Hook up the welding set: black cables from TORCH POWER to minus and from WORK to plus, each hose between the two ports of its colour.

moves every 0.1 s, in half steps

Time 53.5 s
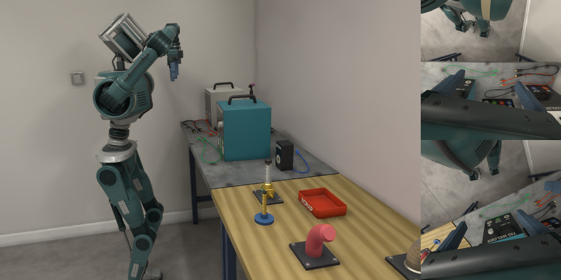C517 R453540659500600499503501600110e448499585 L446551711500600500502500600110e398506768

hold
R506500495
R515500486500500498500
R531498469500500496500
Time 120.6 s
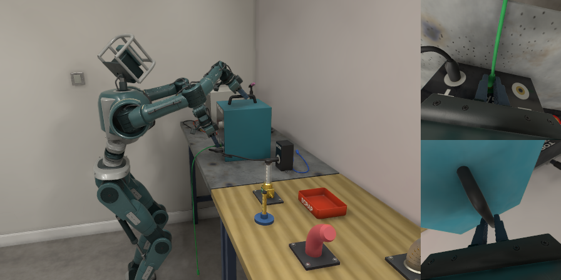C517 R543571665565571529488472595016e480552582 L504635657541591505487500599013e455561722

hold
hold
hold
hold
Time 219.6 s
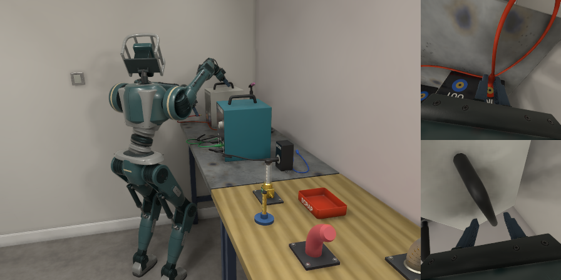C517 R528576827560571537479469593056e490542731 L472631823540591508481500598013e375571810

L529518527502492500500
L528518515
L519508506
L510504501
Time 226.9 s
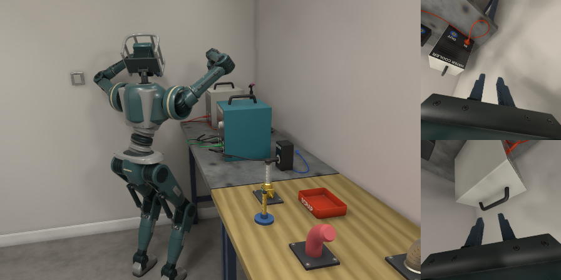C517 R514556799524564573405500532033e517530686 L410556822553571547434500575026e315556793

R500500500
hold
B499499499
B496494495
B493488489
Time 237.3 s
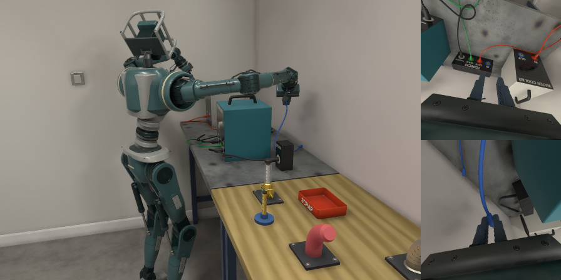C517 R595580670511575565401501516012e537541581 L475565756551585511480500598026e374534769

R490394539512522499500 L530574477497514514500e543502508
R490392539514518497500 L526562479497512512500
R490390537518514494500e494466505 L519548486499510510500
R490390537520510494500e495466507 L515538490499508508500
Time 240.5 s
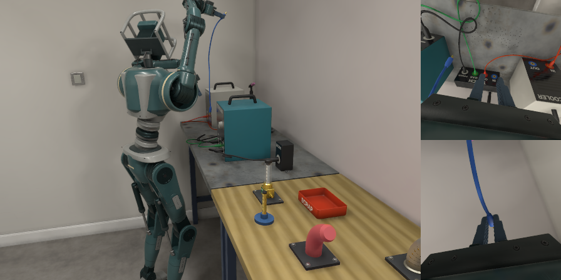C517 R518468731582533546457483589012e481481637 L481581751542590504491500600026e385535771

R492500501500502502500
hold
hold
hold
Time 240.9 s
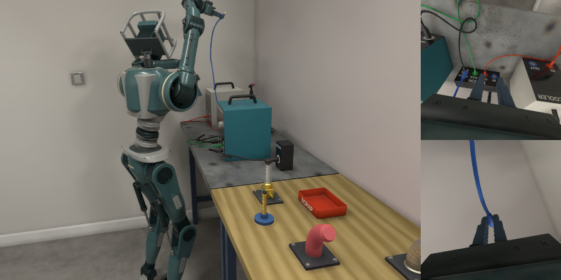C517 R517468731582534546458483589012e480482638 L481581751542590504491500600026e385535771

hold
B501502501
B503506505
B507511510
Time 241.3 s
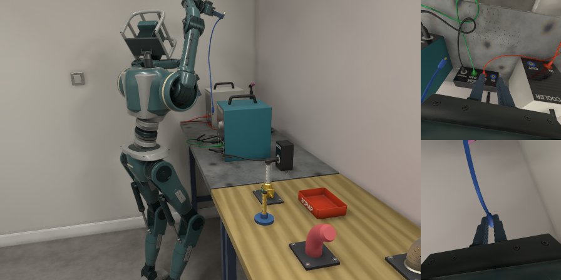C517 R516468733582534547457483589012e480482639 L480581753542591504490500599026e384535772

B510517516
B513523520
B516528524
B518532527
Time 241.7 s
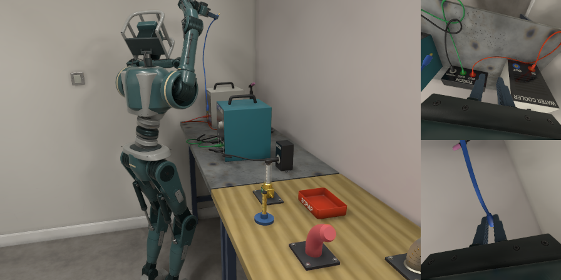C517 R508468751579534552451483586012e478482653 L470581769542590507483500599026e375535780

B519534530
B520536531
B520536531
B520535531
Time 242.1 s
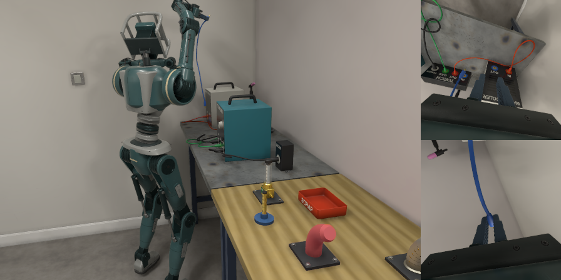C517 R494469777574534559444483581012e473482676 L454581791541590511474500597026e358535793

B519533529
B517531527
B515527523
B513522520
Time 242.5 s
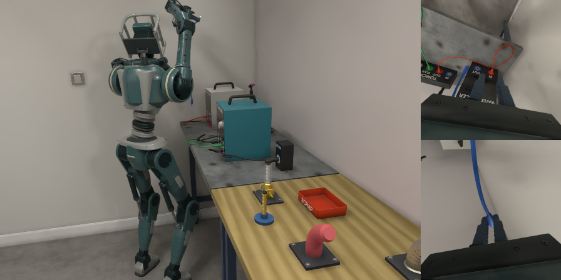C517 R480469797569534564438483576012e467482696 L440581808540590514467500594026e343536802

B510517515
B506511510
B503505504
hold
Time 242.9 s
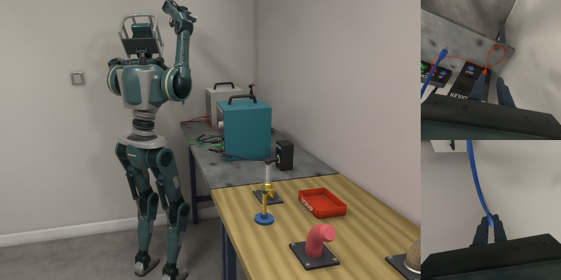C517 R475468803567534566436483575012e464482704 L435581813540590515465500593026e337536806

hold
hold
hold
hold
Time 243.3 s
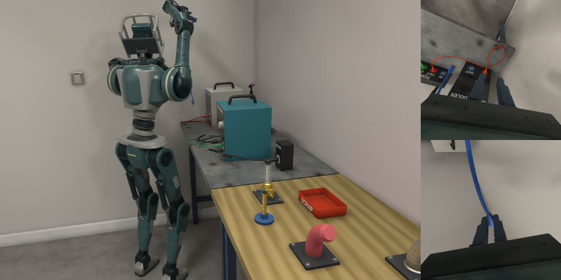C517 R475468803567534566436483575012e464482703 L435581813540591515465500594026e337536806

hold
hold
hold
hold
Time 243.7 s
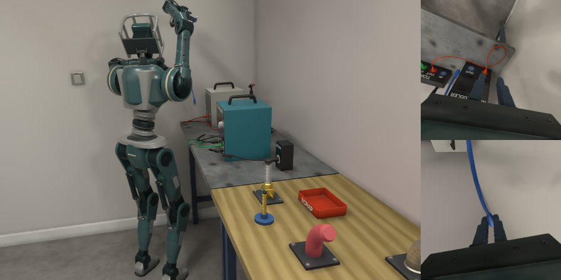C517 R475468803567534566436483575012e464482703 L435581813540591515465500594026e337535806

hold
hold
hold
hold
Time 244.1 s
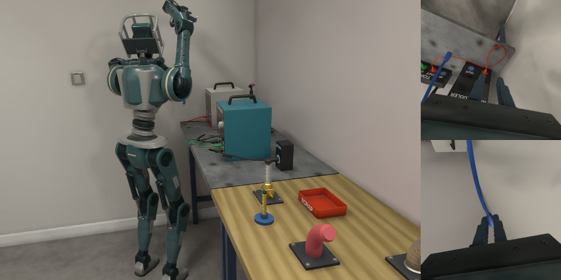C517 R475468803567534566436483575012e464482703 L435581813540590515465500594026e337535806

hold
hold
hold
hold
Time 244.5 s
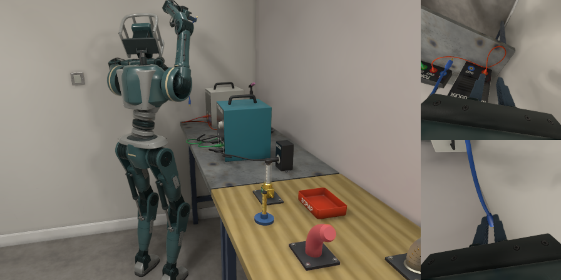C517 R475468803567534566436483575012e464482703 L435581813540590515465500594026e337535806

hold
hold
hold
hold
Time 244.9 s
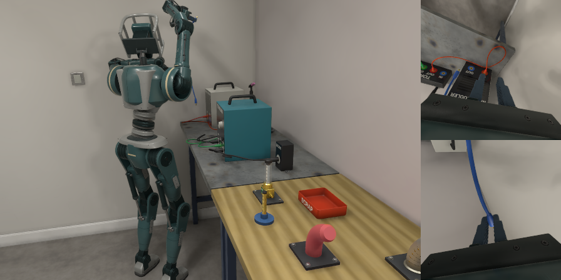C517 R475468803567534566436483575012e464482703 L435581813540590515465500594026e337535806

hold
hold
hold
hold
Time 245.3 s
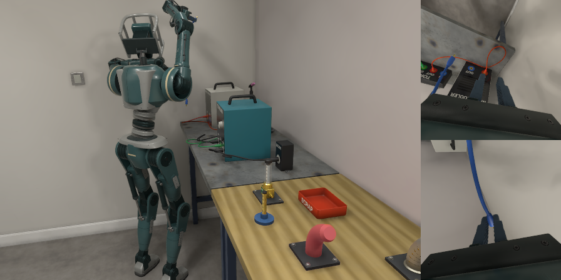C517 R475468803567534566436483575012e464482703 L435581813540590515465500594026e337535806

hold
hold
hold
hold
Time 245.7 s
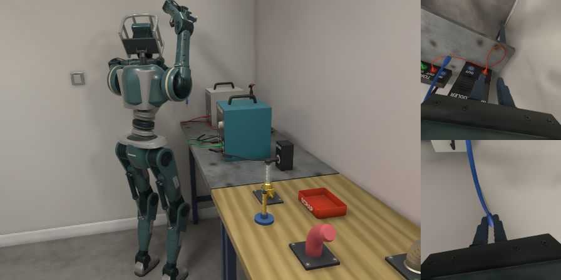C517 R475468803567534566436483575012e464482703 L435581813540590515465500594026e337535806

hold
hold
hold
hold
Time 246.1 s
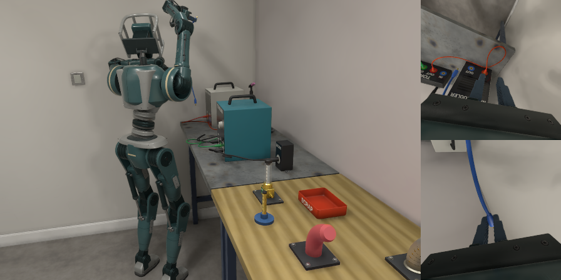C517 R475468803567534566436483575012e464482703 L435581813540591515465500594026e337535806

hold
hold
hold
hold
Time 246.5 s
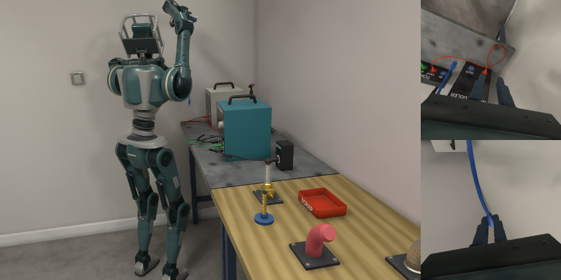C517 R475468803567534566436483575012e464482703 L435581813540591515465500594026e337535806

hold
hold
hold
hold
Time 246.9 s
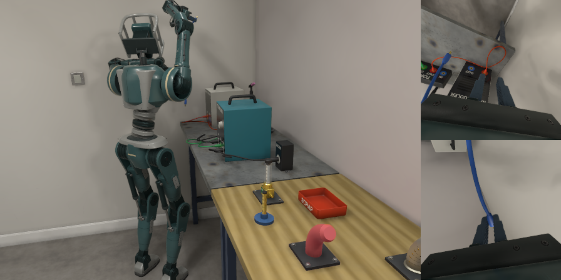C517 R475468803567534566436483575012e464482703 L435581813540590515465500594026e337535806

hold
hold
hold
hold
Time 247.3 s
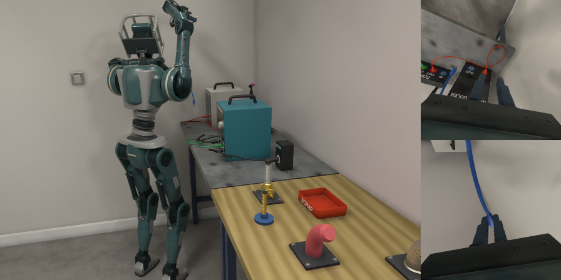C517 R475468803567534566436483575012e464482703 L435581813540590515465500594026e337535806

hold
hold
hold
hold
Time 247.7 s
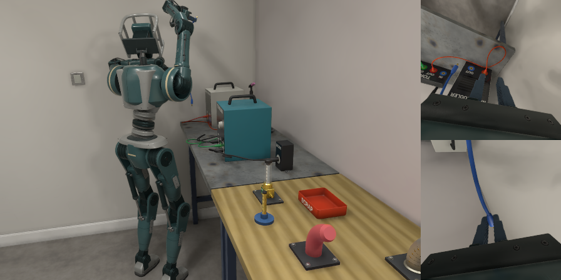C517 R475468803567534566436483575012e464482703 L435581813540590515465500594026e337535806

hold
hold
hold
hold
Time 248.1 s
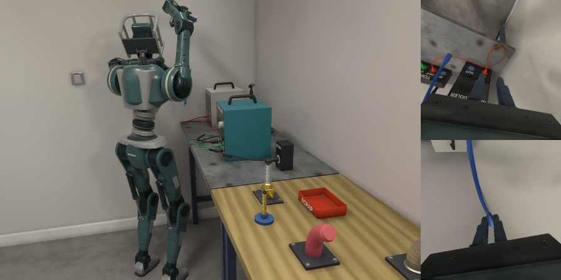C517 R475468803567534566436483575012e464482703 L435581813540590515465500594026e337535806

hold
hold
hold
R500512504502500502500
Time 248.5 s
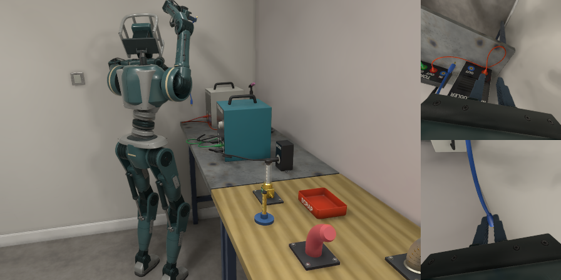C517 R475469803567534566436483575012e464482703 L435581813540590515465500594026e337535806

R503528508504502502500
R506552516510502503500e530504501
R506572523515504505500e537508504
R507588527517504506500e529508507
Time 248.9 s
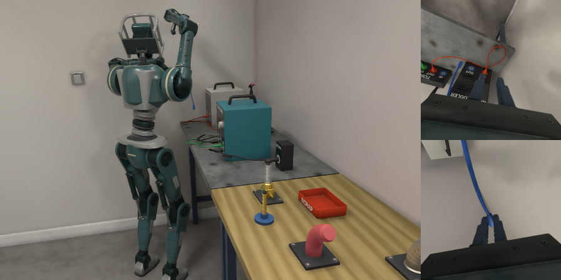C517 R476481807568530567438475574012e470482703 L435581813540591515465500594026e337536806

R505594530519504508500e519508510
R505598530519504508500e514510515
R507598527519506508500e508514523
R514598519517510508500e505516526
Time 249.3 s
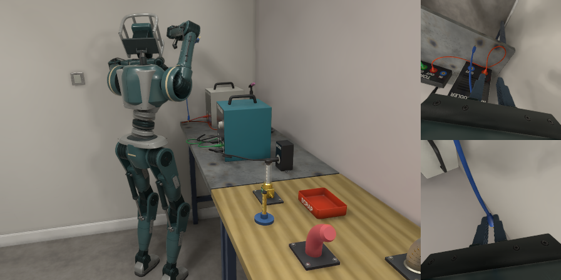C517 R478503813569524568442461572012e473485707 L435581813540590515465500594026e337535806

R521596506515514511500e504516524
R532582479511522513500e507510513
R542566454506530516500e510504503
R546550437500534518500e513498493
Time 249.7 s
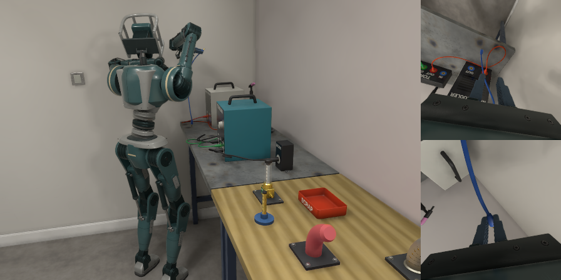C517 R485519807578527557460451578013e474487710 L435581813540590515465500594026e337536806

R545540429496534519500e519498486
R545532427496534517500e537504488
R545530427496534517500e543508490
R545534427494534519500
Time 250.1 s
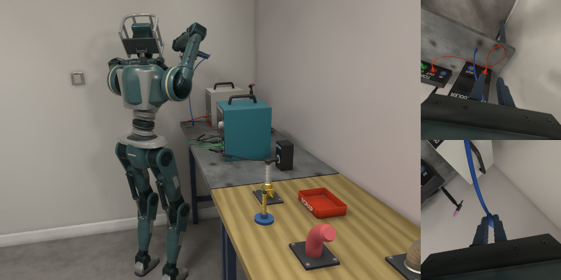C517 R495527791585539535487450586013e481487707 L435581813540590515465500594026e337535806

R543536425494534519500
R538538422494532519500
R534542416494530523500e535500468
R527552411495526527500
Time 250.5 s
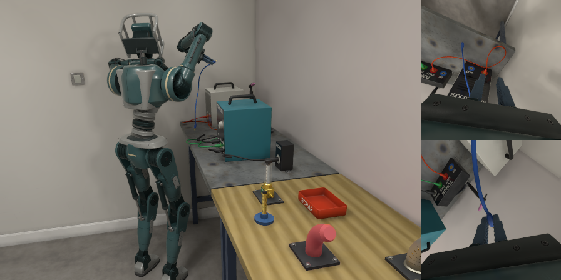C517 R503536773584553513515454588013e489488701 L435581813540590515465500594026e337535806

R519556410495522529500
R511560410493518531500
R507562409493516533500
R505564409495516535500e554520438
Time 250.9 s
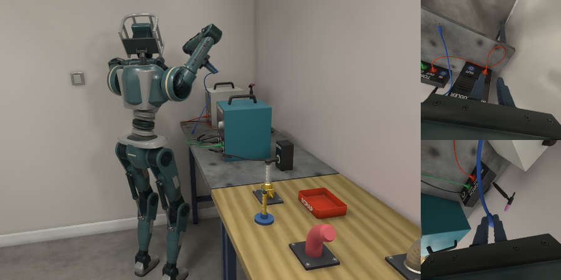C517 R506549753570571501536464586012e501491690 L435581813540590515465500594026e337535806

R505562409495516535500
R505562411493514533500
R503560413493514533500
R502554421495514531500
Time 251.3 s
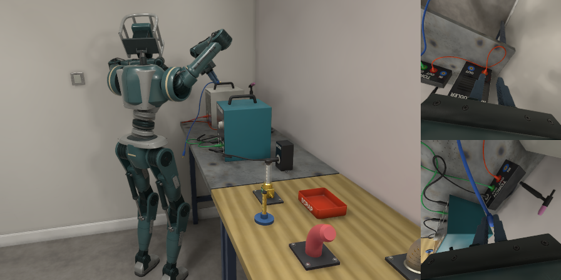C517 R506562734550586491553478582012e513498676 L435581813540590515465500594026e337536806

R503546429497512526500
R502538443496510520500
R502530458498508516500
R501518472497504510500
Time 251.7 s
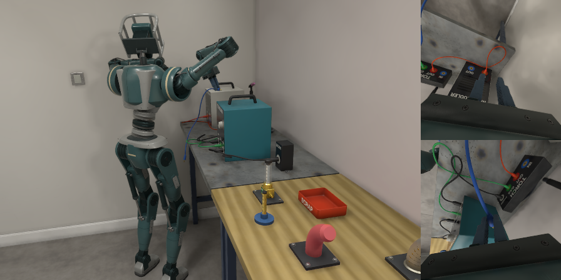C517 R507570723536592486561488579012e520507664 L435581813540590515465500594026e337535806

R500510482499502506500
Re499500492
hold
hold
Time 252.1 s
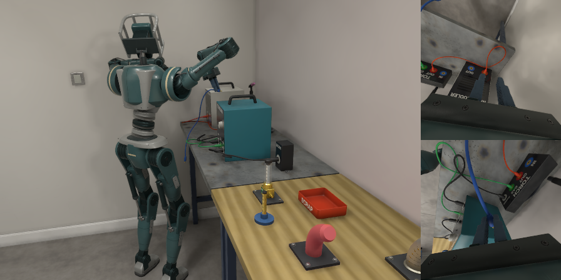C517 R507570721534593486561490578012e521508662 L435581813540590515465500594026e337535806

hold
hold
hold
R500500500
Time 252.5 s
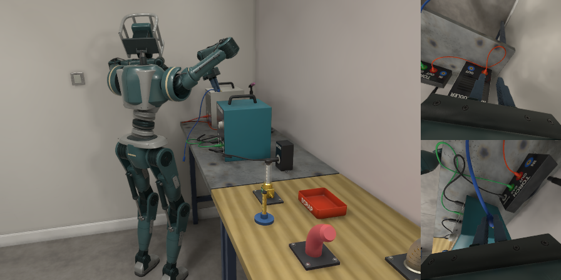C517 R507570721534593486561490578012e521508662 L435581813540591515465500594026e337535806

hold
hold
hold
hold
